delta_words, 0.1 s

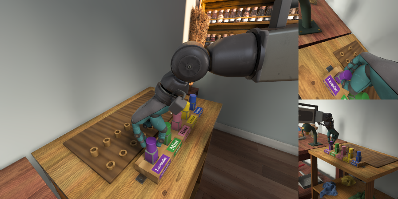R -1 272 278, 15 99 -6, -93 17 32, 23, tips 15 28 122, 24 67 123, 6 65 123, -8 28 67, -17 30 59. Camera 367, -1 46 89, 100 2 0

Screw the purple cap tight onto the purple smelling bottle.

R right 1 down 1 tipaway 1 cw 30 close 15t501511497i499495499m500494498r500500498l500501499
